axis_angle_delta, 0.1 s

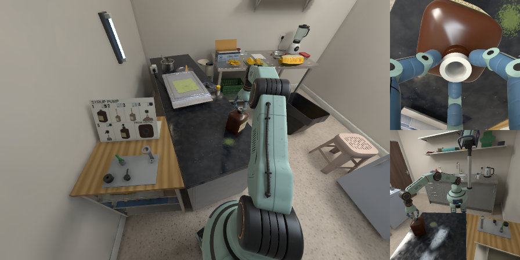R 513 -438 1004, 0 0 -100, 0 100 0, 37, tips 0 -26 147, 23 14 146, -23 13 146. Base. Camera 38 173 1569, 59 -31 -74, -47 -88 0

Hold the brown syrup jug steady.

position: 0.0 0.0 0.7; gripper: 5.4; thumb: 0.0 -0.8 0.0; index: 0.8 0.4 0.0; middle: -0.7 0.3 0.0
base: 0.0 0.0 0.0
